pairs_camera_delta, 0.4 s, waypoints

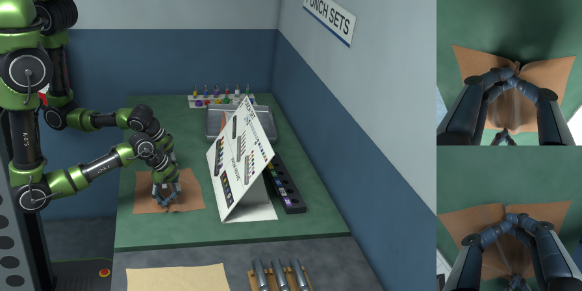R -178 189 1495, -5 85 52, -99 4 -16, 0, tips 0 -4 141, 12 2 143, -12 -2 144. L -211 92 1651, -5 85 52, 99 -4 16, 0, tips 0 5 141, 12 -2 142, -12 2 144. Base. Camera 1798, 4 -85 -52

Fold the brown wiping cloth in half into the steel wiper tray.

R: position x=+1 y=-15 z=-9 thumb thumb_x=+0 thumb_y=-5 thumb_z=+5 index index_x=+0 index_y=+3 index_z=+4 middle middle_x=+0 middle_y=+6 middle_z=+2 | L: position x=+1 y=-15 z=-9 thumb thumb_x=+0 thumb_y=-11 thumb_z=-6 index index_x=+0 index_y=+7 index_z=-3 middle middle_x=+0 middle_y=+14 middle_z=-7
